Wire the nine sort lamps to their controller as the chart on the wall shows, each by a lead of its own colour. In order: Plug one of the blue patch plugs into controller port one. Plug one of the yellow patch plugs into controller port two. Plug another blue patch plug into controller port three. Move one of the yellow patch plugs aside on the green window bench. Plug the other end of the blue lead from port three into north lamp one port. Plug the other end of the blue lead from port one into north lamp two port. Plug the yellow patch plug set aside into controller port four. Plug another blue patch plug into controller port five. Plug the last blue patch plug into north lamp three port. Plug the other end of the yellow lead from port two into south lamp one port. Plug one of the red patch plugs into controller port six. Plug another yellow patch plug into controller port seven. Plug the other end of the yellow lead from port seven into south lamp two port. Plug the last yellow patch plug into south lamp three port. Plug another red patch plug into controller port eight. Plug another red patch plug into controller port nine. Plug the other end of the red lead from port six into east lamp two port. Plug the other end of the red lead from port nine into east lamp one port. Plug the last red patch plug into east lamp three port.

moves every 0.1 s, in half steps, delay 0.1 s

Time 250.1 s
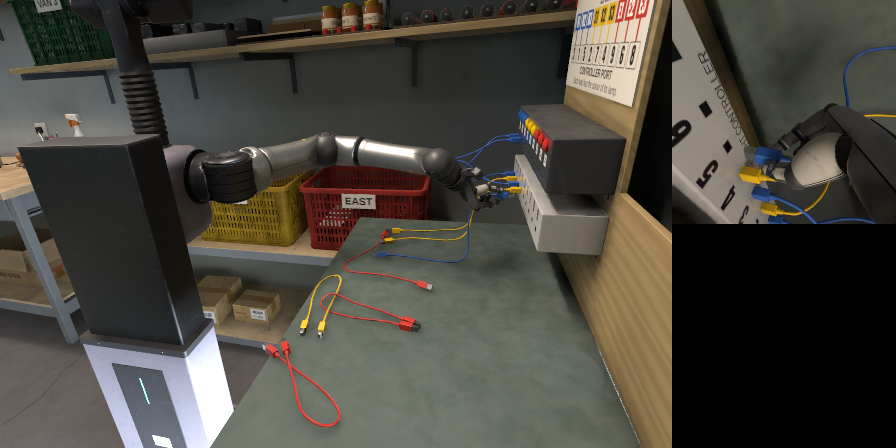C523 R596586479597505524494600507003t511527605i514549606m506537559r492534552e488552501

hold
Ri500495499
Rt501505499m500500501
Rt501504499r500500501
hold
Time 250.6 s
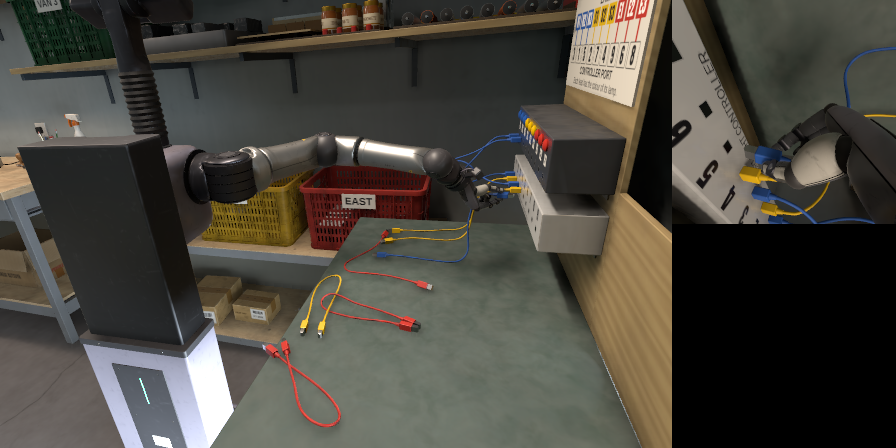C523 R596586479597505524494600507003t512527605i513549607m506537559r492534553e488552501

Rm500500501
hold
Rr500500501
hold
Ri501496499
hold
Rm500500501
hold
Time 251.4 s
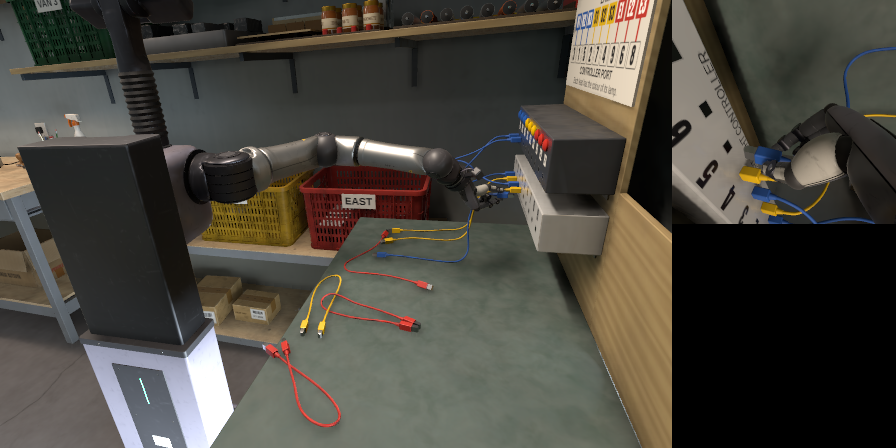C523 R596586479597505524494600507003t512527605i514549607m506537560r492534554e488552501

hold
hold
hold
hold
hold
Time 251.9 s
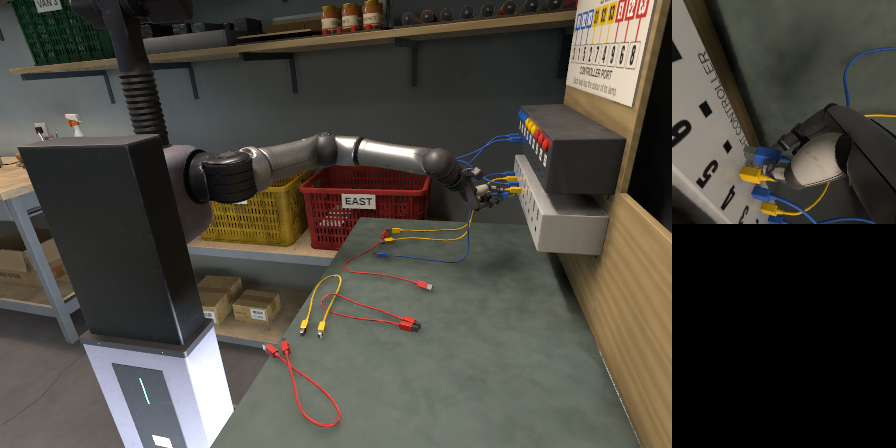C523 R596586479597505524494600507003t512527605i514549607m506537561r491534554e488552501

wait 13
R506496494502500503500
R513494490502500508500
R517492485502500511500
R517494485502500511500
R514494489501500509500
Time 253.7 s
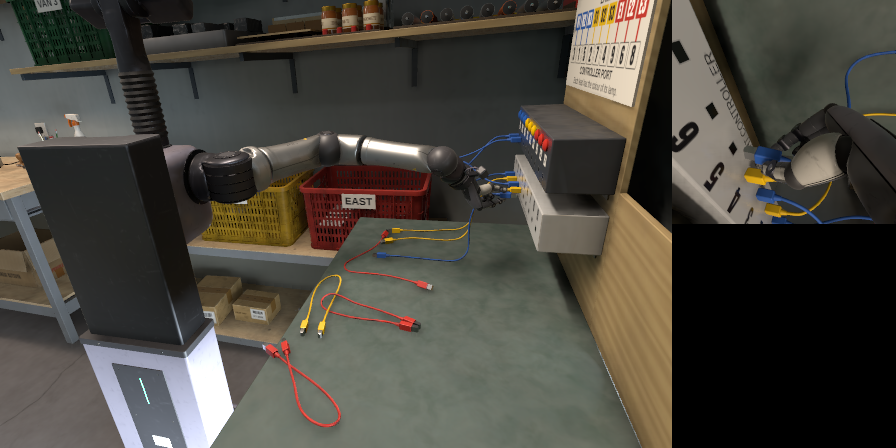C523 R599585478597508524489599508003t512527605i514549607m506537561r491534554e491551498

R510496494e515502482
R506496499e510510489
R503498501e503508494
R502498503
hold
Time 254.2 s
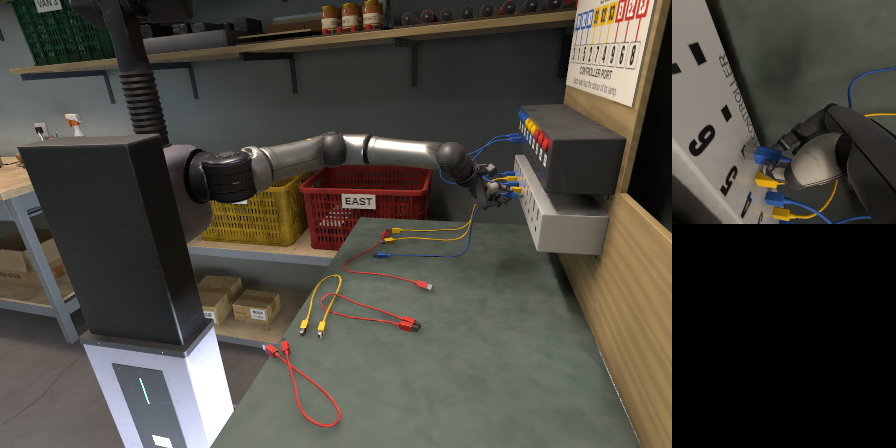C523 R601585477596512524486599508003t512527605i514549607m506537561r491534554e493551496

R501496502
R502496499
R501496495502488499500
R498498489502476499500
R496498481500466500500
